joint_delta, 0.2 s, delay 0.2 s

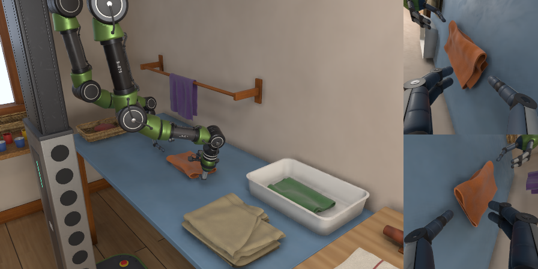R joints 17 0 73 13 -81 -85, 443 -191 74, 22 76 -62, 36 52 77, 63, tips 0 -41 146, 12 40 147, -12 39 147. L joints 6 0 73 14 -78 -77, 457 124 74, 21 -76 -61, -34 53 -78, 63, tips 0 40 146, 12 -40 146, -12 -40 146. Torso joints 835. Base. Camera -387 -1349 811, 54 75 -38, 80 -60 -3

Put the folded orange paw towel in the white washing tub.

R462450592463448731501t500499500i500501500m500501500 L457463578464437726501t500500500i500499500m500499500
